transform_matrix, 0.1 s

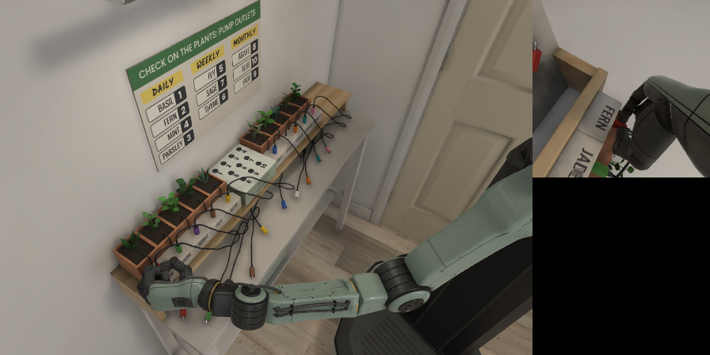R 713 -439 155, -2 -99 -16, 100 -3 2, 0, tips 20 43 128, 25 67 132, 8 54 75, -14 52 67. Base. Camera 733 48 884, -39 -57 -72, -83 56 0
matrix: 0.026 0.999 -0.023 0.713 0.157 -0.027 -0.987 -0.439 -0.987 0.022 -0.158 0.155; gripper: 0.000; thumb: 0.020 0.043 0.128; index: 0.025 0.067 0.132; middle: 0.008 0.054 0.075; ring: -0.014 0.052 0.067
base: 0.000 0.000 0.000

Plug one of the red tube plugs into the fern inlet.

matrix: 0.021 0.999 -0.025 0.713 0.159 -0.028 -0.987 -0.439 -0.987 0.017 -0.159 0.155; thumb: 0.027 0.061 0.118; index: 0.028 0.048 0.119; middle: 0.008 0.054 0.076
